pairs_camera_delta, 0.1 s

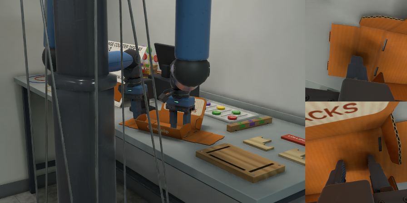R 99 100 1453, 0 97 25, 81 15 -57, 44. L -60 54 1552, 10 96 26, 81 8 -59, 0. Base. Camera 468, 0 -97 -25

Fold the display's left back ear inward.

R: position x=+0 y=+13 z=-1 rotation rx=-0.4 ry=+0.0 rz=+0.1 grip=+1 | L: position x=+0 y=-19 z=+50 rotation rx=+8.0 ry=-0.9 rz=+2.5 | base forward=+0 left=+0 turn_left=+0.0
